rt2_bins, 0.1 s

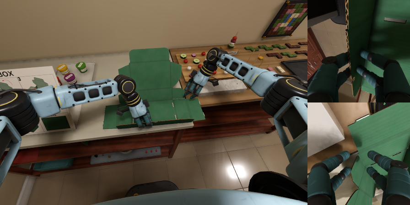R 558 -260 47, -10 39 -91, -91 34 25, 32, tips 18 -24 131, 19 24 131, -19 24 131, -19 -24 131. L 405 -14 46, -29 -31 -91, 95 0 -31, 0, tips 18 9 128, 19 -5 129, -19 -12 129, -19 2 129. Base. Head -7 55. Camera 125 -10 604, 57 -7 -82, -13 -99 0

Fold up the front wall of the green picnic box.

0 128 128 128 128 128 128 181 128 128 128 128 128 128 128 128 128 128 128 128 131 129 127 129 134 128 255 128 128 128 128 128 128 128 128 128 128 128 128 128 128 128 128 128
